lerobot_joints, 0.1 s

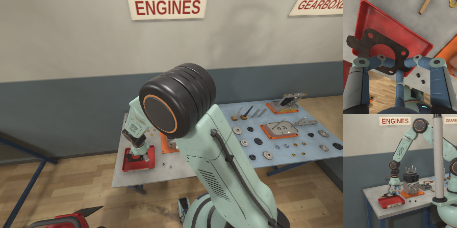R joints -43 35 112 -6 28 139, 322 329 72, 0 4 -100, -3 -100 -4, 23, tips 0 -20 132, 17 9 132, -16 9 132. Torso joints 296. Base. Head -8 50. Camera 48 199 744, 64 -9 -77, -14 -99 0
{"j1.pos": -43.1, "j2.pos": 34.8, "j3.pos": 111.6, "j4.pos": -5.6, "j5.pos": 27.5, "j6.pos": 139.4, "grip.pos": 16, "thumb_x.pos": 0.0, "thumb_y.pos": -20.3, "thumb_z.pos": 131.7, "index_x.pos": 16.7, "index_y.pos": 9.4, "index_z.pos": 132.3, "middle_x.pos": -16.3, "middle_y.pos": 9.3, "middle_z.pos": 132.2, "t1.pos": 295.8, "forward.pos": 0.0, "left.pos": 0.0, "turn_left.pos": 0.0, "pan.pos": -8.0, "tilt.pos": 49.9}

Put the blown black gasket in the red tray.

{"j1.pos": -43.0, "j2.pos": 36.1, "j3.pos": 111.8, "j4.pos": -5.8, "j5.pos": 25.8, "j6.pos": 139.5, "grip.pos": 6, "thumb_x.pos": 0.0, "thumb_y.pos": -18.9, "thumb_z.pos": 130.8, "index_x.pos": 12.9, "index_y.pos": 7.6, "index_z.pos": 130.3, "middle_x.pos": -12.6, "middle_y.pos": 7.5, "middle_z.pos": 130.3, "t1.pos": 295.9, "forward.pos": 0.1, "left.pos": -0.1, "turn_left.pos": 0.0, "pan.pos": -8.0, "tilt.pos": 49.9}
